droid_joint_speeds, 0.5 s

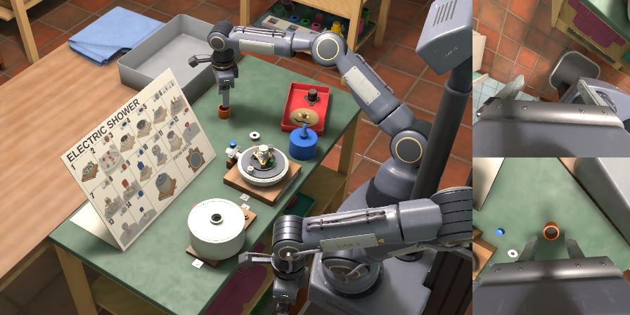R joints 0 62 21 39 -38 87 -31, 659 -176 77, 0 0 -100, 72 -69 0, 54. L joints 17 -37 -20 135 -30 70 -2, 130 370 113, 0 0 -100, 42 -91 0, 110. Torso joints 416. Base. Camera -177 1031 1277, 39 -59 -71, -84 -55 0

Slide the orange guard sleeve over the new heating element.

[0.01, 0.00, 0.00, 0.03, 0.00, -0.04, 0.02, 0.51, 0.00, 0.00, 0.00, 0.00, 0.00, 0.00, 0.00, 0.00, 0.000, 0.000, 0.000, 0.000]
